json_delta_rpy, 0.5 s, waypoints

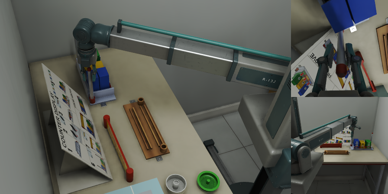R 358 800 1009, 0 0 -100, -19 -98 0, 25. Base. Camera -703 764 1963, 69 -13 -71, -15 -99 4

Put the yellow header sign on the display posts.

{"arm": {"position": {"x": -3.0, "y": -0.9, "z": 77.4}, "rotation": {"roll": 0.0, "pitch": 0.0, "yaw": 0.3}, "grip": 0.29}, "base": {"forward": -0.1, "left": 0.0, "turn_left": 0.0}}
